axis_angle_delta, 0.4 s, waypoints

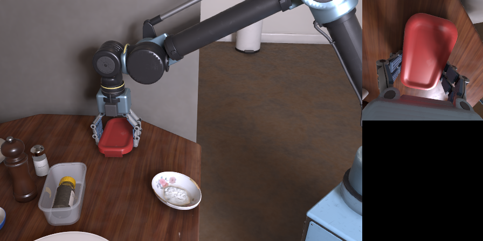R 823 520 15, 0 0 -100, -71 -70 0, 97. Camera 29 980 645, 63 -56 -53, -66 -75 0

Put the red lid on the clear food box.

position: -0.9 1.5 3.7; rotation: -0.49 -0.87 -0.07 0.1; gripper: 9.1
